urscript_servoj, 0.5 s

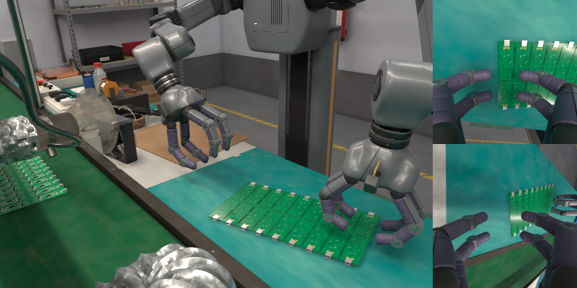R joints 73 1 -80 63 94 -63 -43, 680 266 76, -8 58 -81, -10 80 59, 62, tips 22 -41 168, 22 40 168, -22 40 168, -22 -40 168. L joints -66 127 10 52 -26 61 -110, 642 622 19, 2 -12 -99, 21 -97 12, 45, tips 22 32 156, 22 -32 156, -22 -32 156, -22 32 156. Torso joints 557. Camera 1198 853 429, -63 -68 -38, -72 69 -5
servoj([1.2820, 0.0230, -1.3931, 1.1027, 1.6471, -1.1001, -0.7436]) # right
rq_move(151) # right
set_thumb([0.022, -0.041, 0.168]) # right
set_index([0.022, 0.040, 0.168]) # right
set_middle([-0.022, 0.040, 0.168]) # right
set_ring([-0.022, -0.040, 0.168]) # right
servoj([-1.1553, 2.2109, 0.1685, 0.9115, -0.4560, 1.0598, -1.9250]) # left
rq_move(178) # left
set_thumb([0.022, 0.032, 0.156]) # left
set_index([0.022, -0.032, 0.156]) # left
set_middle([-0.022, -0.032, 0.156]) # left
set_ring([-0.022, 0.032, 0.156]) # left
set_torso([0.557])

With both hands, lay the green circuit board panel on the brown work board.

servoj([1.2774, 0.0066, -1.3976, 1.0842, 1.6435, -1.0930, -0.7475]) # right
rq_move(150) # right
set_index([0.022, 0.041, 0.168]) # right
set_middle([-0.022, 0.041, 0.168]) # right
servoj([-1.1565, 2.3195, -0.0332, 0.9551, -0.2010, 0.9791, -2.0146]) # left
rq_move(179) # left
set_thumb([0.022, 0.032, 0.157]) # left
